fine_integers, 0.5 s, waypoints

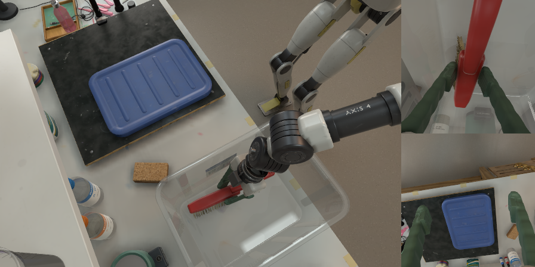R 431 -47 443, 0 0 -100, 0 100 0, 124. L 746 389 32, 36 -4 -93, 11 99 0, 35. Camera 868 507 839, -17 -37 -91, -87 49 -4
43145,-4656,44324,11,31413,1,12400,74559,38890,3223,1504,27626,-269,3475

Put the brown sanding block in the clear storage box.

43139,-4654,44319,8,31415,0,12400,74553,38890,3127,1573,27629,-284,5389
